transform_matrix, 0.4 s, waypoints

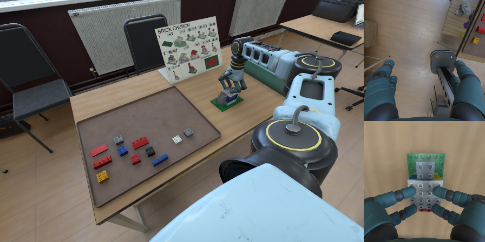R 371 -653 71, -3 1 -100, 99 -17 -3, 25, tips 19 -20 108, 19 21 108, -19 20 108, -19 -20 108. L 397 338 315, 0 0 -100, 0 -100 0, 112, tips 19 66 131, 19 -66 131, -19 -66 131, -19 66 131. Head -44 50. Camera 108 -55 556, 46 -45 -77, -70 -72 0
right matrix: 0.169 0.985 -0.031 0.371 0.986 -0.169 0.015 -0.653 0.009 -0.033 -0.999 0.071; gripper: 0.025; thumb: 0.019 -0.020 0.108; index: 0.019 0.021 0.108; middle: -0.019 0.020 0.108; ring: -0.019 -0.020 0.108
left matrix: 1.000 0.000 -0.002 0.397 0.000 -1.000 0.001 0.338 -0.002 -0.001 -1.000 0.315; gripper: 0.112; thumb: 0.019 0.066 0.131; index: 0.019 -0.066 0.131; middle: -0.019 -0.066 0.131; ring: -0.019 0.066 0.131
head: -0.769 0.873

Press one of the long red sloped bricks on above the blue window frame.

right matrix: 0.169 0.985 -0.031 0.371 0.986 -0.169 0.013 -0.653 0.008 -0.032 -0.999 0.096; gripper: 0.026; thumb: 0.019 -0.021 0.109; index: 0.019 0.022 0.108; middle: -0.019 0.021 0.109; ring: -0.019 -0.021 0.109
left matrix: 1.000 0.001 -0.002 0.397 0.001 -1.000 -0.001 0.338 -0.002 0.001 -1.000 0.315
